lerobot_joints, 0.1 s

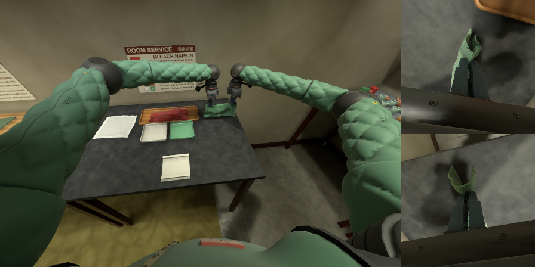R joints 79 47 -82 88 82 -89 -50, 878 -316 928, 0 0 -100, -100 -1 0, 4. L joints 93 6 -105 70 97 -77 -26, 877 -165 928, 1 0 -100, 100 1 1, 5. Torso joints 678. Base. Head -7 46. Camera 147 -15 1438, 68 -8 -73, -12 -99 0
{"right_j1.pos": 79.1, "right_j2.pos": 46.6, "right_j3.pos": -82.4, "right_j4.pos": 87.7, "right_j5.pos": 82.2, "right_j6.pos": -88.8, "right_j7.pos": -50.0, "right_grip.pos": 4, "left_j1.pos": 93.3, "left_j2.pos": 5.6, "left_j3.pos": -104.9, "left_j4.pos": 70.4, "left_j5.pos": 97.3, "left_j6.pos": -76.6, "left_j7.pos": -25.9, "left_grip.pos": 4, "t1.pos": 678.4, "forward.pos": 0.0, "left.pos": 0.0, "turn_left.pos": 0.0, "pan.pos": -7.0, "tilt.pos": 45.8}

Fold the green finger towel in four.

{"right_j1.pos": 79.4, "right_j2.pos": 46.6, "right_j3.pos": -82.3, "right_j4.pos": 87.7, "right_j5.pos": 82.3, "right_j6.pos": -89.3, "right_j7.pos": -50.0, "right_grip.pos": 0, "left_j1.pos": 93.6, "left_j2.pos": 5.7, "left_j3.pos": -104.7, "left_j4.pos": 70.6, "left_j5.pos": 97.5, "left_j6.pos": -77.0, "left_j7.pos": -25.8, "left_grip.pos": 0, "t1.pos": 678.3, "forward.pos": 0.1, "left.pos": 0.2, "turn_left.pos": 0.0, "pan.pos": -7.0, "tilt.pos": 45.8}
